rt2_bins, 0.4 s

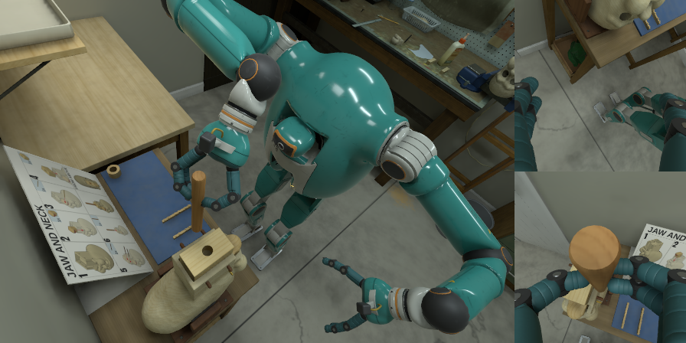R 513 71 1191, 64 24 -73, 37 -93 1, 14, tips 0 -18 129, 12 13 130, -12 14 131. L 317 361 966, 26 -53 -80, -54 -77 33, 126, tips 0 75 145, 12 -74 147, -12 -74 147. Base. Camera 639 260 1620, -49 -34 -80, -75 63 20

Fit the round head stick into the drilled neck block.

0 134 164 125 129 127 138 254 128 128 128 128 128 128 128 128 128 128 128 128 128 128 128 0 128 128 128 128 128 128 128 128 128 128 128 128
